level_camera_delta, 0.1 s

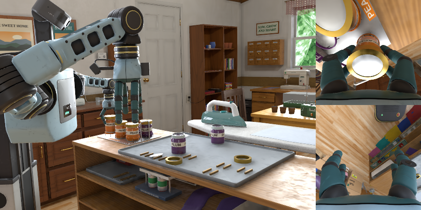R -74 130 785, 0 100 0, 2 0 100, 112, tips 19 -66 131, 19 66 131, -19 66 131, -19 -66 131. L -292 354 1869, 0 100 0, -99 0 -15, 51, tips 19 32 130, 19 -35 131, -19 -34 131, -19 32 131. Base. Camera 445, -1 14 99, 100 4 0

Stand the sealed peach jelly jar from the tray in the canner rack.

R500500500t500500500i500500500m500500500r500500500 L499515499500500500485t499474492i500543483m500543483r500460483 B500500500
